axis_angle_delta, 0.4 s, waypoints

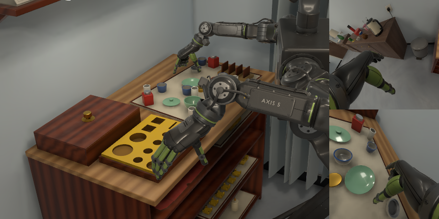R 481 -587 857, -1 0 -100, 98 22 0, 72, tips 15 -12 123, 15 105 124, 6 43 74, -10 40 66, -21 39 59. L 341 488 1098, 0 0 -100, -92 -38 0, 96, tips 15 12 123, 21 -106 124, 4 -106 125, -13 -107 122, -28 -104 102. Base. Camera 185 1368 1750, 18 -86 -49, -98 -18 -6

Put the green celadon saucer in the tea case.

right position: -2.6 5.3 0.6; rotation: -0.05 -0.10 0.99 9.9; gripper: 7.2; thumb: 0.0 0.0 0.0; index: 0.0 0.0 0.1; middle: 0.0 0.0 0.0; ring: 0.0 0.0 0.0; little: 0.1 -0.1 0.0
left position: 0.0 0.0 0.0
base: 0.0 0.0 0.0
